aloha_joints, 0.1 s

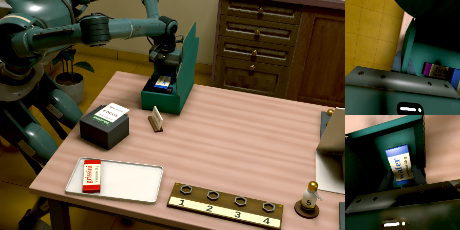R joints 111 13 -116 79 -65 75 152, 510 -43 82, 0 0 -100, -100 8 0, 48. L joints 96 28 -105 99 -112 68 74, 540 80 25, 43 -3 -90, -7 -100 0, 9. Torso joints 278. Base. Camera 781 -1567 977, -13 82 -56, 98 18 4
[1.670, 0.484, -1.827, 1.729, -1.955, 1.191, 1.286, 0.08, 1.945, 0.225, -2.017, 1.373, -1.130, 1.317, 2.660, 0.43, 0.278, 0.000, 0.000, 0.000]

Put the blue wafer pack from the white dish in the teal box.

[1.663, 0.486, -1.836, 1.739, -1.987, 1.183, 1.310, 0.00, 1.890, 0.210, -2.042, 1.368, -1.168, 1.259, 2.673, 0.43, 0.278, 0.000, 0.000, 0.000]
